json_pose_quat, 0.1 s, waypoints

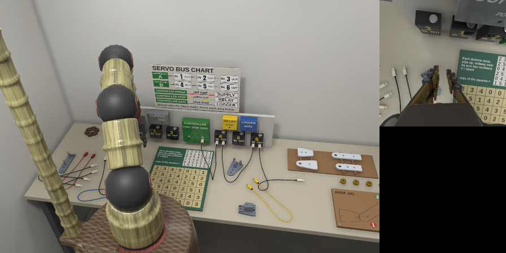R 644 273 95, 17 4 -98, 25 -97 1, 21. Base. Camera -543 -373 1264, 74 24 -63, 27 -96 -5
{"arm": {"position": [0.644, 0.273, 0.095], "rotation": [0.007, -0.988, -0.127, -0.087], "gripper": 0.021}, "base": [0.000, 0.000, 0.000]}

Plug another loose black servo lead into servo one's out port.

{"arm": {"position": [0.624, 0.325, 0.095], "rotation": [0.006, -0.991, -0.105, -0.086]}}
